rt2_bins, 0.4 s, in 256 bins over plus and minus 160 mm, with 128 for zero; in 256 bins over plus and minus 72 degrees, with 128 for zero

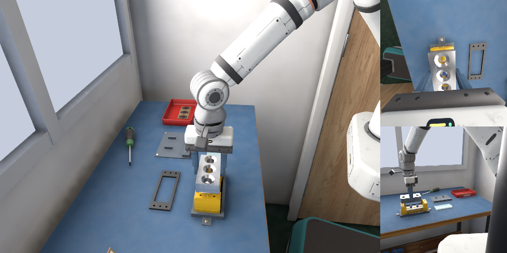R 510 364 906, -1 0 -100, 96 29 -1, 57. Camera 318 852 1371, 38 -76 -54, -90 -43 -3

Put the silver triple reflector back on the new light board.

0 131 118 119 128 128 128 133
